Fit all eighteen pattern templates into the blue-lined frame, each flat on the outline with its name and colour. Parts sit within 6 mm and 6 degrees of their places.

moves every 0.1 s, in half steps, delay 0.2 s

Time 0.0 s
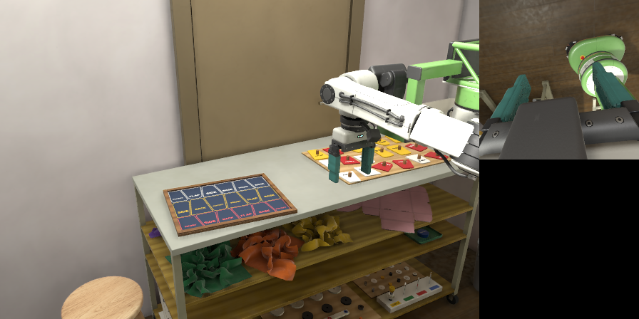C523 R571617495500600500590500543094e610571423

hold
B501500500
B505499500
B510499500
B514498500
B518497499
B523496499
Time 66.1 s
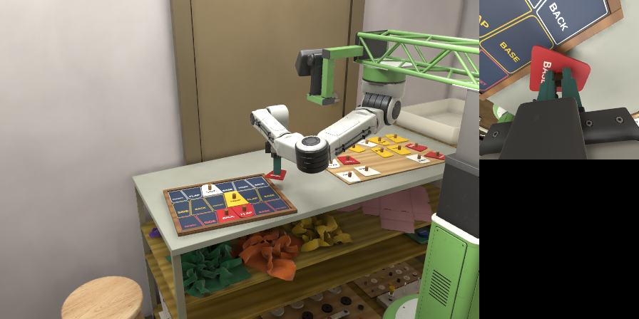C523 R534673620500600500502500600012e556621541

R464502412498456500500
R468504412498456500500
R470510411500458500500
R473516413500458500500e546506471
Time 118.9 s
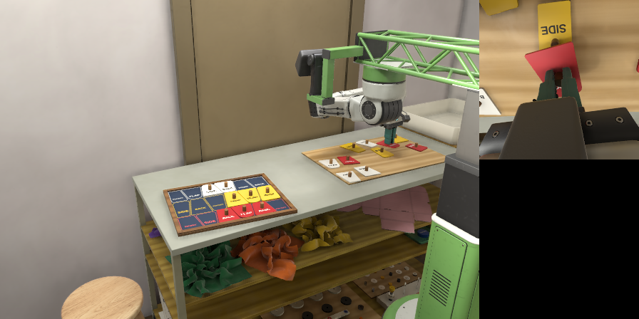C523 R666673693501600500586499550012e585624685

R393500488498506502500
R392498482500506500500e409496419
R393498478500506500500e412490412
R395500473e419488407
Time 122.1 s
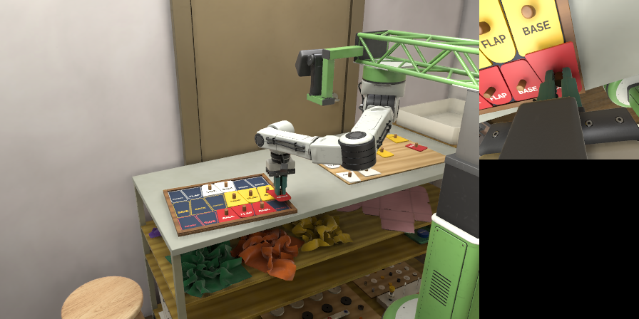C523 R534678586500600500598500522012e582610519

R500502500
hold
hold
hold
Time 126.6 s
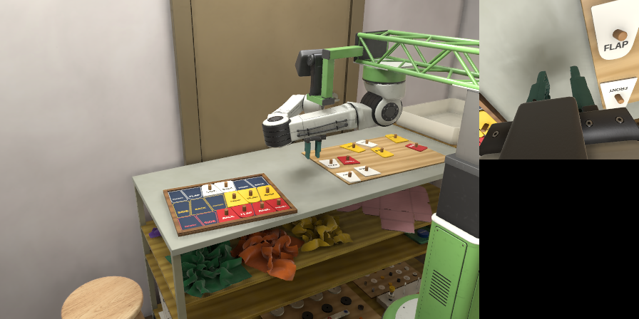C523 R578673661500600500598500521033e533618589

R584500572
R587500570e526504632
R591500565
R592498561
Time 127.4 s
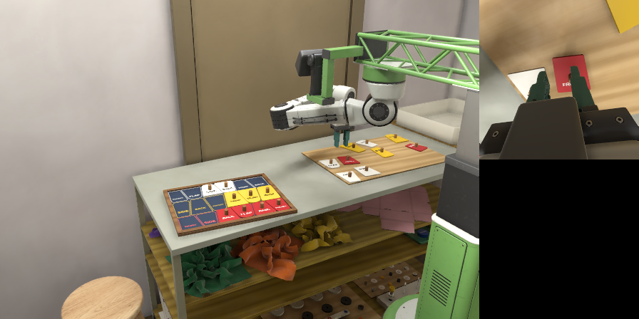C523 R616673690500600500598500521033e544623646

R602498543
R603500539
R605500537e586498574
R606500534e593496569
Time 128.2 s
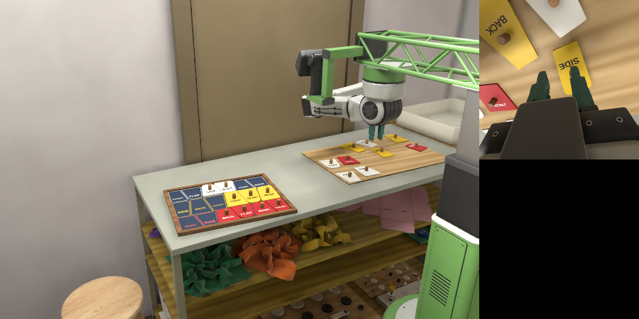C523 R661673707500600500598500521033e580622682

R610500516e602492533
R609502514e603490527
R609508512e608494520
R607514510e605498512
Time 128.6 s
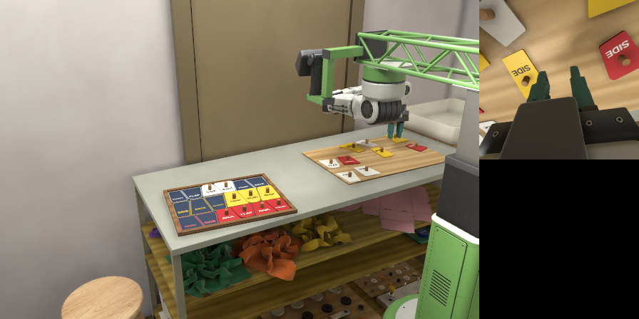C523 R684673711500600500598500521033e602621691

R592516506
R573516503
R547514503
R523510503
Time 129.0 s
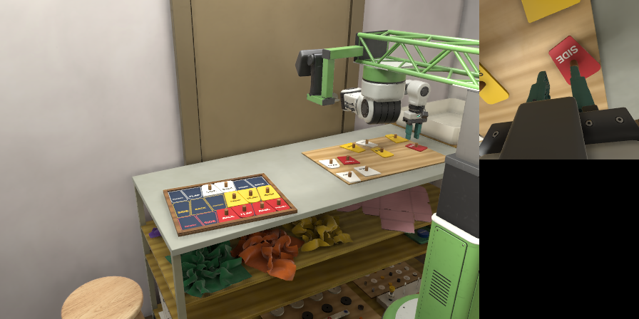C523 R705676713500600500598500521033e623621694

R506506501
hold
hold
hold
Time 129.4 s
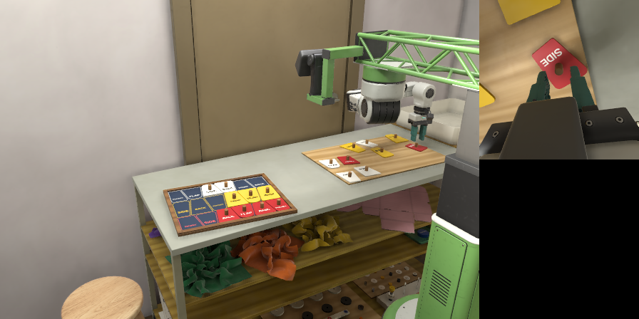C523 R710678713500600500598500521033e630622694

R500508500
R498518500
R498528500
R500530500
R502524500
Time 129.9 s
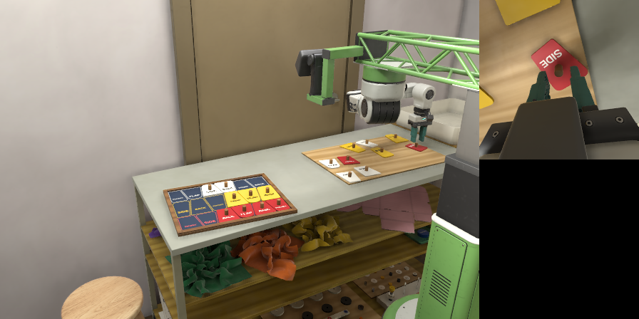C523 R710680713500600500598500521033e630623693

R500514500
hold
R500502500
hold
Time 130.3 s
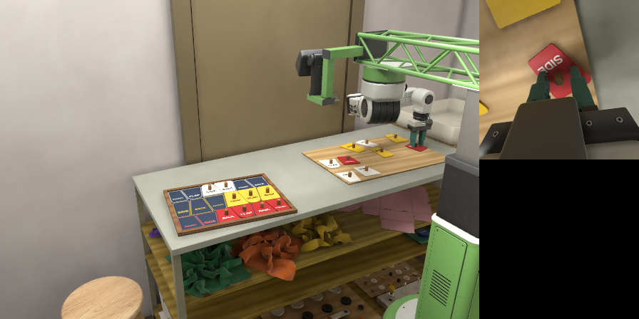C523 R710685713500600500598500521033e630626693

hold
R500498500500500500467
hold
hold
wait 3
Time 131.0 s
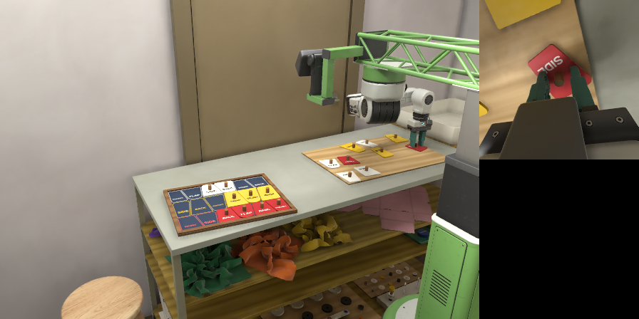C523 R710686713500600500598500521032e630626693

hold
hold
hold
hold
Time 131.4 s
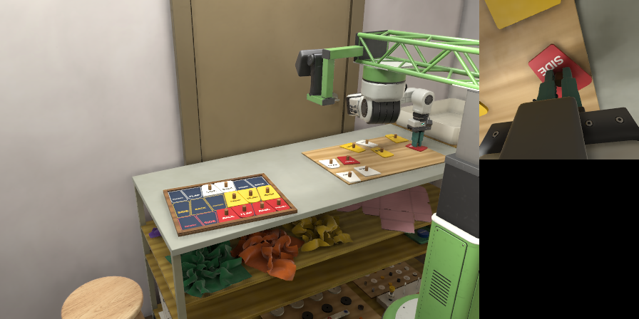C523 R710686713500600500598500521012e630626693

R500488500
R498476498500498500500e497482505
R490462498500496500500
R475454494500494500500
R443454486500484500500
R410462477500474500500e411492499
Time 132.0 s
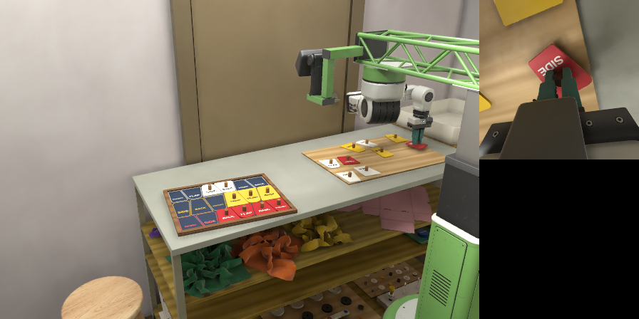C523 R709681713500600500597500523012e629623693

R388478470498468500500e387500491
R378490466498466502500
R375498464498464502500
R375500462498464500500e378518458
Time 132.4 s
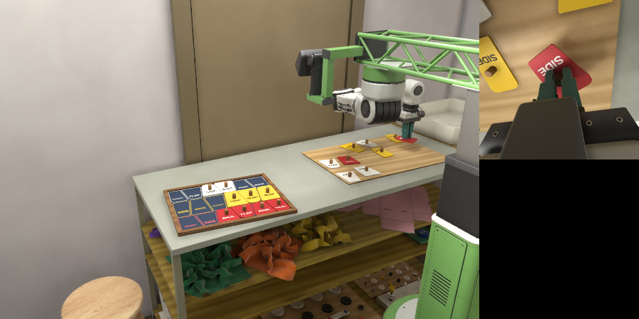C523 R692673709501600500592499539012e611621693

R376502458500464500500e381516449
R376500456500464502500e382508441
R376500456498464502500e381484435
R378500454498464500500e383478425
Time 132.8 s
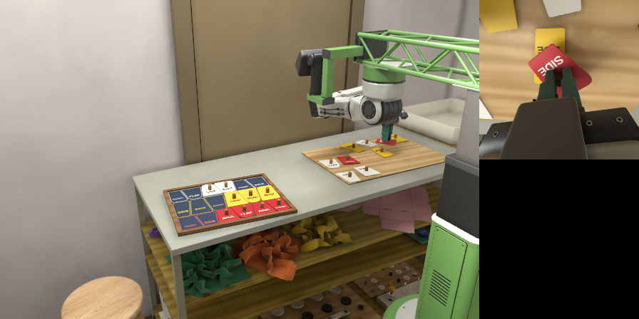C523 R666673701501600501579499561012e585625685

R379500452498464500500e390490412
R379500450498464500500
R381500447498464500500
R382500445500464500500e412504374
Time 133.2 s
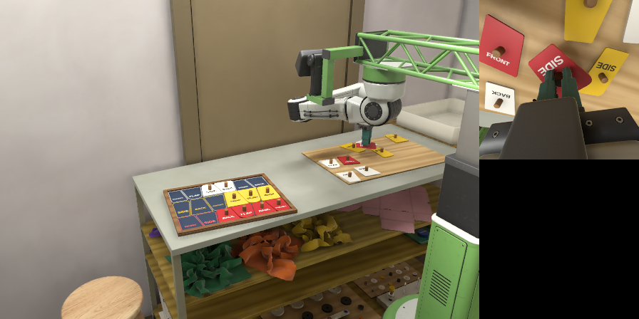C523 R640673691500600501560499580012e561623668

R384500445500464502500e423498368
R384500443498464502500e432496357
R386500440498464500500e446498346
R385500438500464500500e462496340
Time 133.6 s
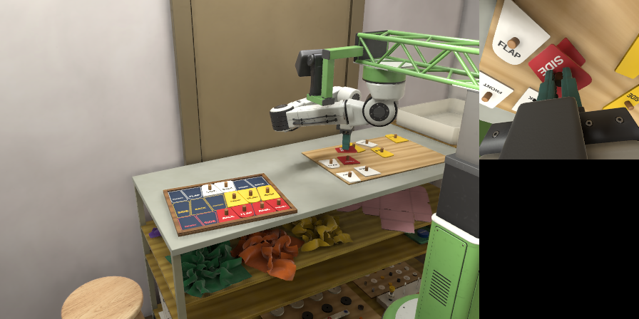C523 R614673680500600501537499593012e541624642

R387500436500464500500e477494338
R389498434498464500500e492492341
R391498432498464500500e507492347
R391500432500464502500e521490355
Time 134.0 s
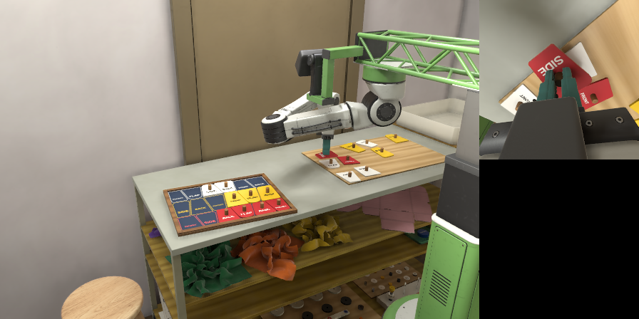C523 R590673667500600501511499599012e533623607

R392500429500466502500e530488362
R394498427500466500500e540490375
R396498425500464500500e544488390
R395500423498464500500e546490400
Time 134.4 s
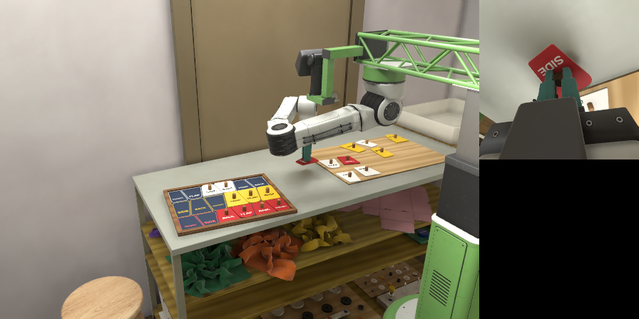C523 R566673652500600500484500599012e536621575

R397500421498464502500e546490416
R399498420500464502500e546492428
R401498418500464500500e542492441
R403500418500464500500e539492448
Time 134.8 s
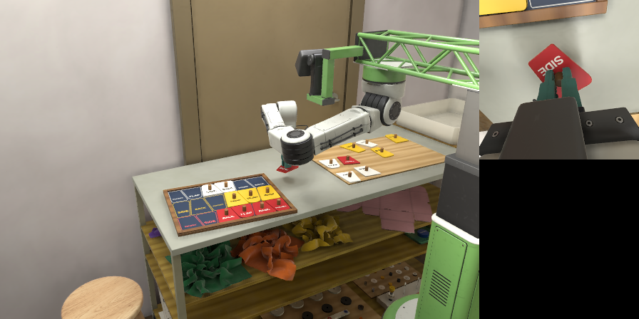C523 R544673636500600500459500591012e546620553

R404500415498466502500e532492459
R404500413498466502500e527496468
R406500413500464500500e522496474
R408500411500464500500e515490481
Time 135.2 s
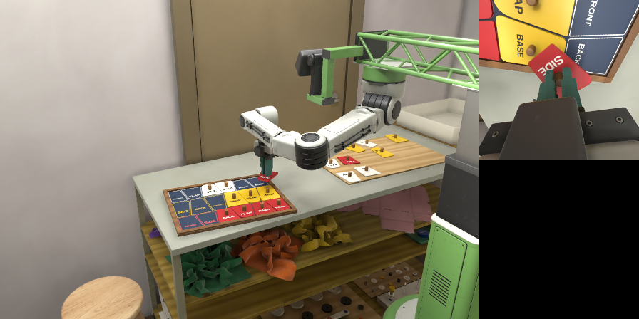C523 R522673618500600500436500577012e554618542

R409498409498464502500e508488489
R411498408498464502500e505490493
R413500408500464502500e498492500
R413504406500464500500
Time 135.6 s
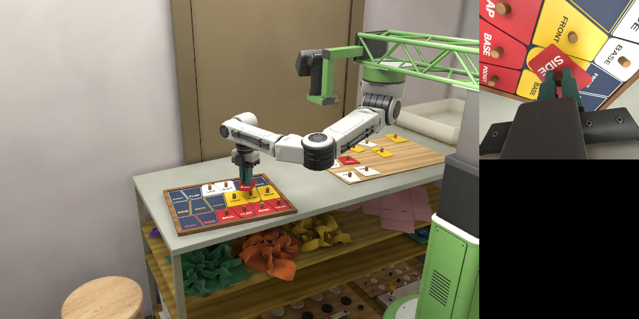C523 R502673598500600500418500557012e558617538

R415510406500466500500
R419516409498468502500
R431522419498470502500
R446524435498476502500
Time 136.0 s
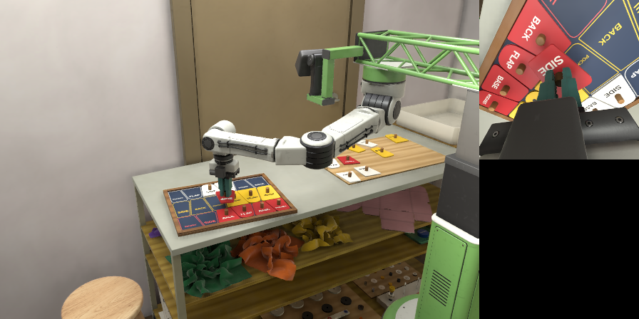C523 R484674578501600501406501534012e556616539

R466520461498486502500
R481512483498492500500
R491506495
R498502500500500500500
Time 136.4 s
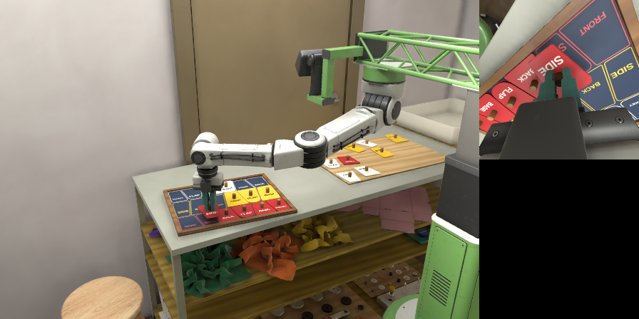C523 R472679563500600500401500517012e552617544

hold
R500500502
R500502502
R498510502
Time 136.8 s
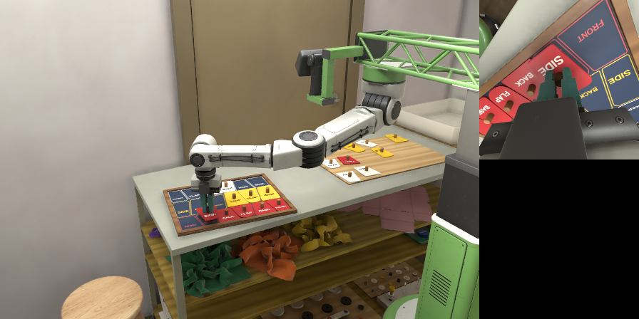C523 R471680563500600500401500515012e552618545

R496520503500502500500
R496524503
R500520500
R500512500
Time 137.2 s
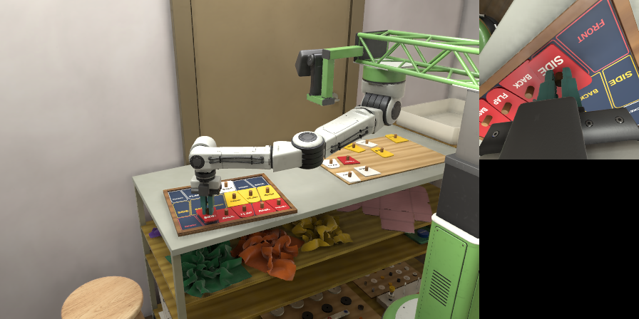C523 R471682563500600500401500516012e551619546

R500508500
hold
hold
R502502500500500500521
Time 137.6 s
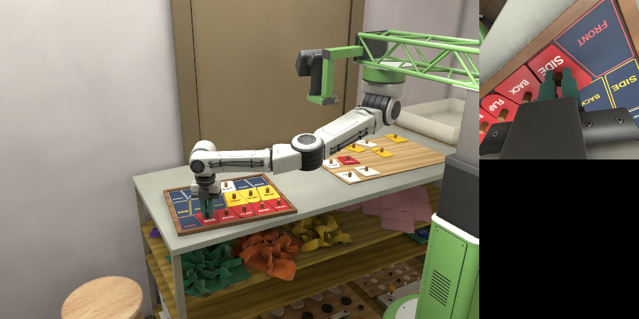C523 R470685563500600500401500516012e551621546

hold
hold
hold
hold
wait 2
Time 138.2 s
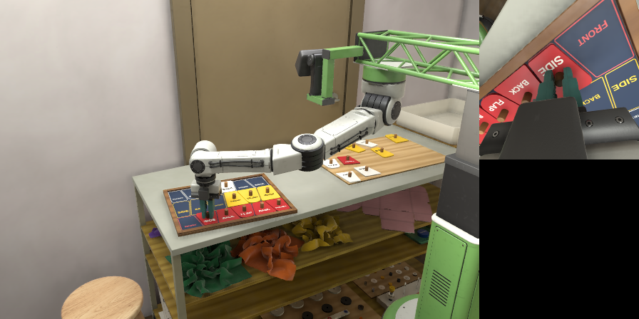C523 R471686563500600500401500516019e551621546

hold
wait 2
R500488500
R500476502
R507462507500502500500
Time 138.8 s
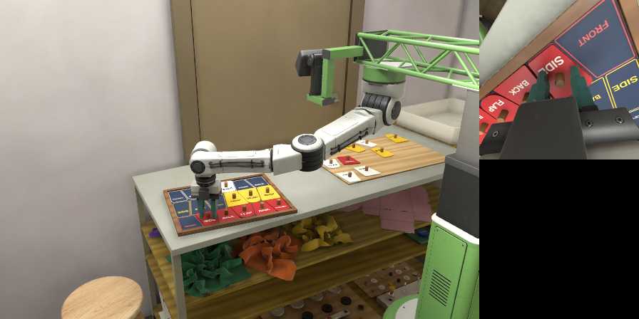C523 R471686563500600500401500516033e551621546

R519456517500508500500
R543454542500518500500e522484470
R567462567500526500500e529484463
R585478580500532500500
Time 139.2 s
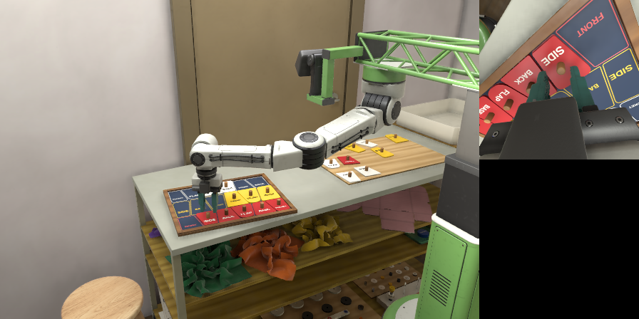C523 R472679565500600500402500519033e552618544

R592492587500536498500
R595498591502538498500
R597500593502540498500e513510490
R597502591500538498500e505502495
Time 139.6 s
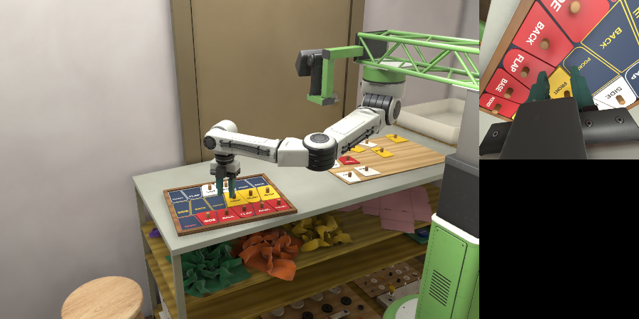C523 R489673581499600499409499540033e559617537

R597500591500538498500e498504502
R597500591502538498500e493512509
R597500591502538498500e485514519
R599500590502538500500e478510526
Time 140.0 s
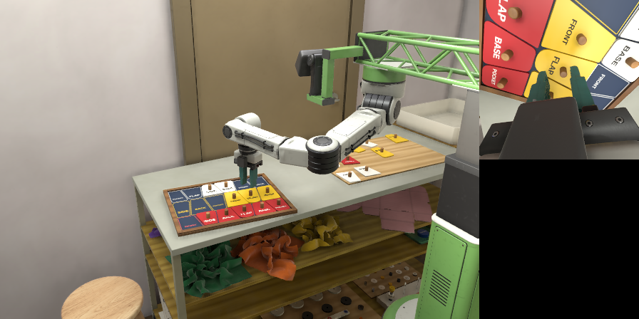C523 R509673600499600499424500564033e561619536

R599500590500538500500e469508533
R598500588500540498500e460508544
R598502588500538498500e454508556
R600500586502538498500e451508566
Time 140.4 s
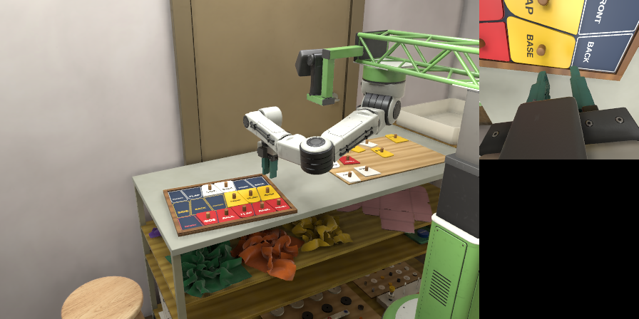C523 R530673619499600500444500583033e556621541

R600500586502538498500
R600500586500538500500
R600500584500538500500
R600500584500538498500e451508629
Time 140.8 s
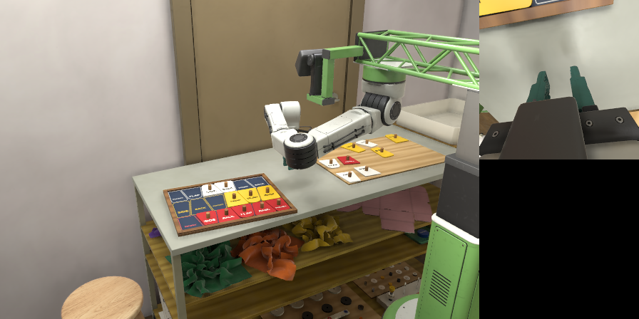C523 R551673637500600500470500595033e546622555

R600498584500538498500e457502642
R601498582500538500500e468502652
R601500582502538500500e485508656
R601500582502538500500e500508660
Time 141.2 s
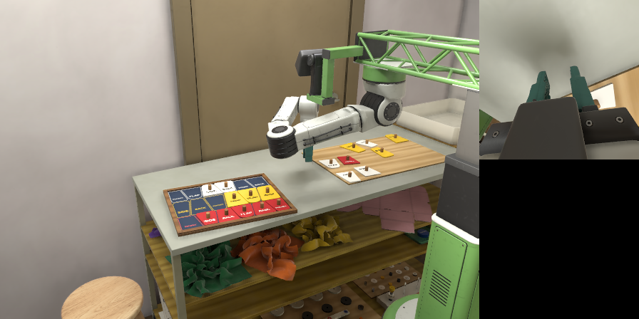C523 R573673655500600499498501600033e535624583

R601500582502536500500e517504663
R603498581500538500500e528504660
R603498579500538498500e543500651
R603500579502538498500e556496641
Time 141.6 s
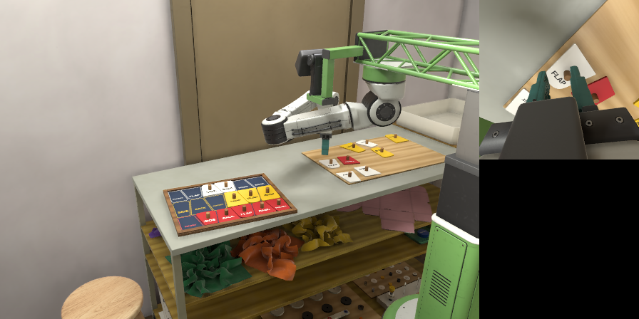C523 R595673673499600500526500597033e534625618

R603500579502538500500e565492634
R605500579502538500500e576492626
R605498577500538500500e582490615
R605498577500538500500e589490604
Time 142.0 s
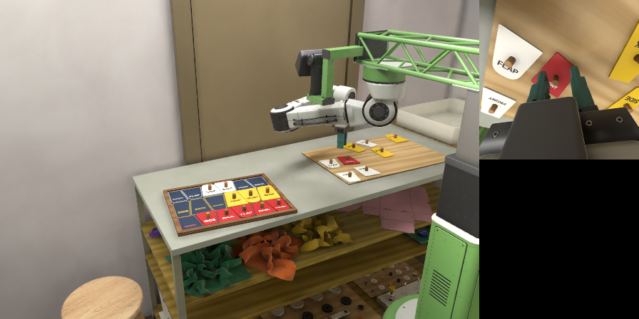C523 R617673690500600500552500585033e546624650

R605500577502538500500e593488593
R605500577502538498500e597488582
R605498577502538498500e600484574
R606498575502538500500e607484567
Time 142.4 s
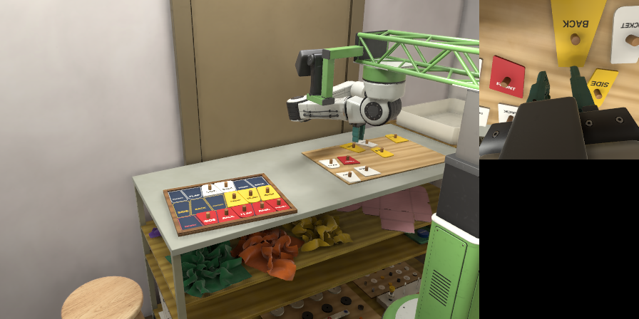C523 R640673706499600499574501567033e565622673

R606500575502538500500e614486560
R606500575502538500500e615486549
R604502575502536500500e619486541
R606506575502536500500e626488531
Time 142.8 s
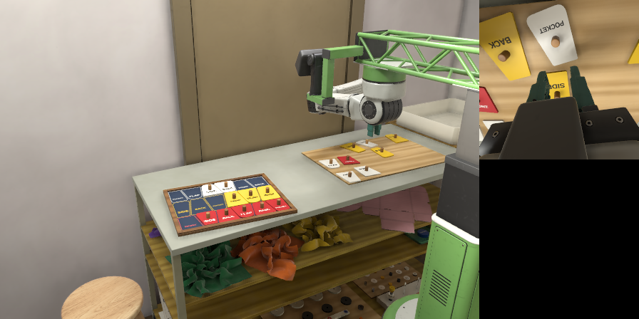C523 R663673722500600499590501544033e589619687

R602514572502536498500e629492523
R588518561502532498500e617494513
R568516550502526500500
R544512534502516500500
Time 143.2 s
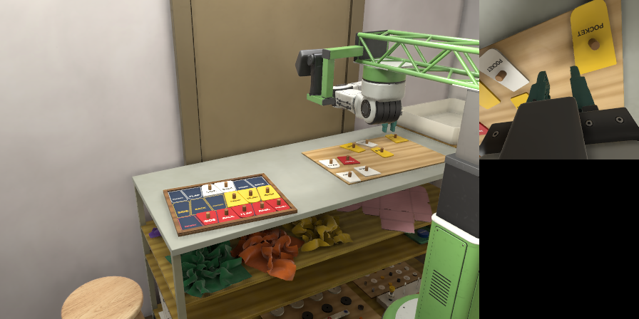C523 R686675738500600499598500518033e616616695

R521510519502508500500
hold
hold
hold
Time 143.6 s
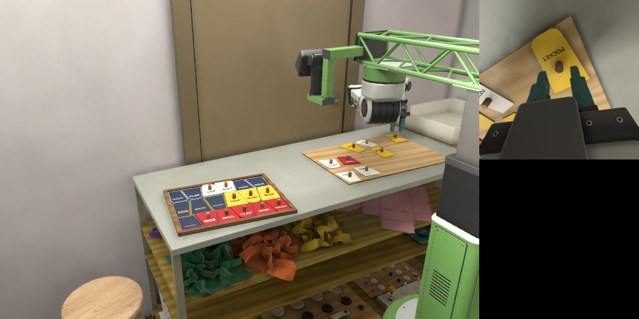C523 R697678745500600500600500505033e632616694

hold
hold
R498498502
hold
hold
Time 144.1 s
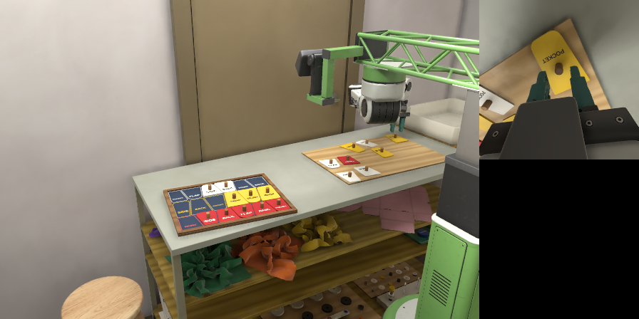C523 R697678745500600500600500505033e632616695

hold
R500510500
R500520500
R500530498
R500530498
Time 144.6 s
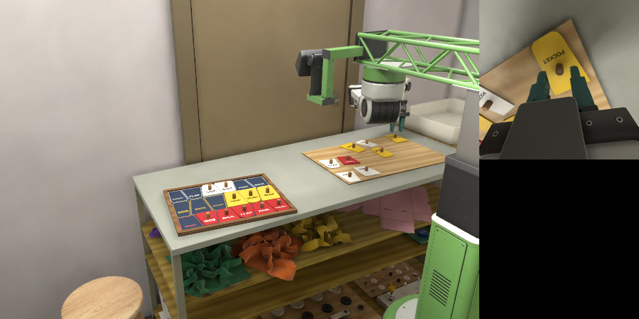C523 R696679746500600500600500505033e632616694

R500524500
R502514500
hold
R500502500
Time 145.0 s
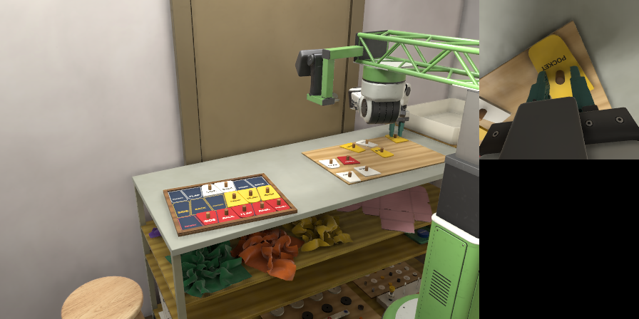C523 R696685746500600500600500505033e632620694

hold
hold
R500498500500500500467
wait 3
R500500498
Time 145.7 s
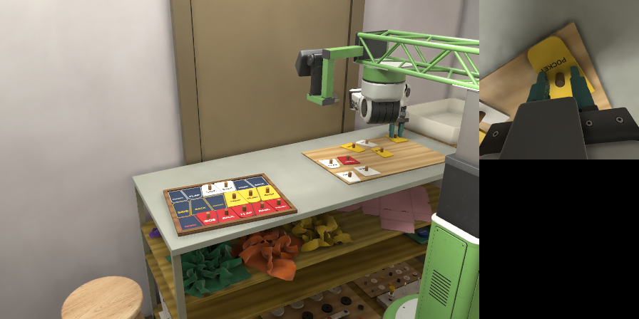C523 R696686746500600500600500505033e633620694

hold
hold
hold
hold
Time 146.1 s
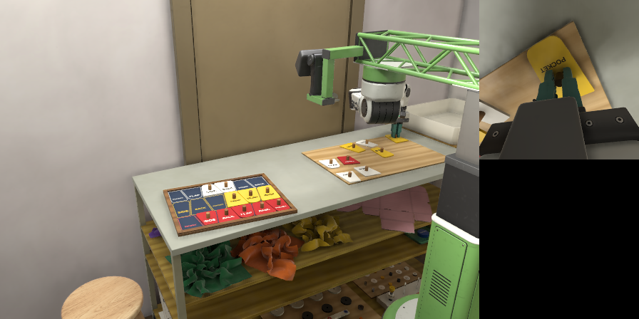C523 R696686746500600500600500505013e632620694

hold
hold
R502500500
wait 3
R500490498
R500476498
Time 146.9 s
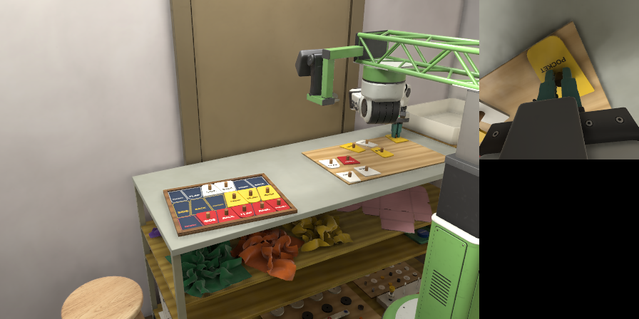C523 R696686746500600500600500505012e633620694

R493460495500498500500
R480454487500492500500e460476504
R453454469500482500500e426478505
R430462450498472500500
